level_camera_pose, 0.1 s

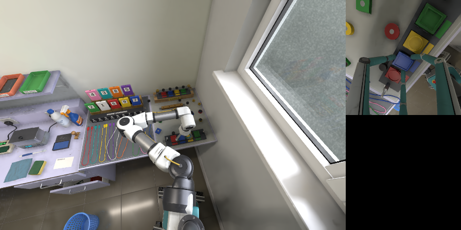R 73 967 437, -7 99 13, 21 14 -97, 51, tips 0 -32 199, 27 15 199, -29 16 199. Base. Head -84 56. Camera 997, 0 83 55, 100 0 0
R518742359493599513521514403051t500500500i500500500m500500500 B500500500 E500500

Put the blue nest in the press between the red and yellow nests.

R518742359493599513521514403053t500498499i501500500m499501499
